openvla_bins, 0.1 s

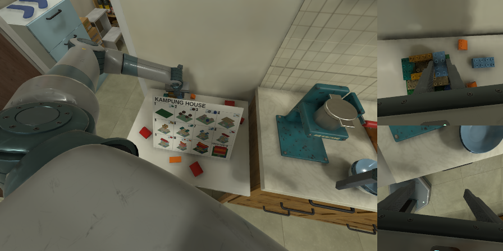R 516 213 443, 0 53 85, 83 48 -30, 128. L -55 -188 967, 3 14 99, 100 6 -4, 31. Base. Head 34 58. Camera 801, 0 -53 -85

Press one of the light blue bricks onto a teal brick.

128 128 128 128 128 128 255 128 128 128 128 128 128 41 128 128 128 128 128
